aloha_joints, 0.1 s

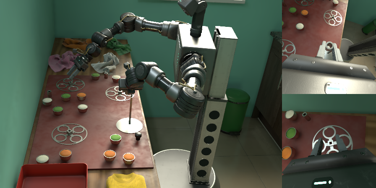R joints 93 18 -111 73 -31 -12 -64, 759 -82 77, 62 34 -71, 49 -87 0, 42. L joints 133 84 -114 131 -55 33 -103, 386 314 234, 17 -69 -70, -97 -22 -1, 21. Torso joints 660. Base. Camera 322 1813 1083, 0 -87 -50, -100 -4 8
[2.316, 1.471, -1.995, 2.291, -0.965, 0.575, -1.795, 0.20, 1.623, 0.313, -1.944, 1.278, -0.544, -0.215, -1.124, 0.38, 0.660, 0.000, 0.000, 0.000]

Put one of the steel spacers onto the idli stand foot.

[2.350, 1.527, -1.961, 2.239, -1.120, 0.722, -1.972, 0.12, 1.623, 0.313, -1.944, 1.277, -0.543, -0.214, -1.125, 0.38, 0.660, 0.000, 0.000, 0.000]
